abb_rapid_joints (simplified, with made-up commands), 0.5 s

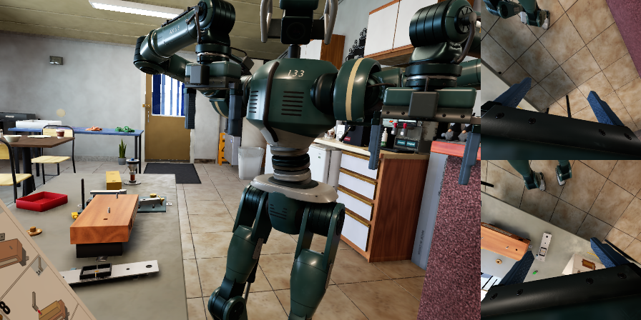R joints 103 9 -85 89 103 -97 81, 415 34 338, 0 0 -100, 0 100 0, 110. L joints 7 101 2 122 105 -92 32, 328 392 302, 0 0 -100, 0 100 0, 110. Torso joints 456. Base. Camera 843 444 373, -78 -60 -17, -61 79 7
T_ROB_R: MoveAbsJ [102.9,8.7,-84.6,88.6,102.6,-97.5,81.4], v10, fine, tool0;
T_ROB_R: g_MoveTo 110.0;
T_ROB_L: MoveAbsJ [7.1,101.5,2.0,121.9,104.6,-91.7,31.6], v10, fine, tool0;
T_ROB_L: g_MoveTo 110.0;
Set_torso [456.4];
Set_base [0.0,0.0,0.0];

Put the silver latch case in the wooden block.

T_ROB_R: MoveAbsJ [101.2,14.5,-85.2,97.1,101.8,-96.1,85.1], v80, fine, tool0;
T_ROB_R: g_MoveTo 71.8;
T_ROB_L: MoveAbsJ [7.0,101.6,2.1,122.0,104.6,-91.6,31.6], v10, fine, tool0;
Set_base [0.2,0.2,0.0];
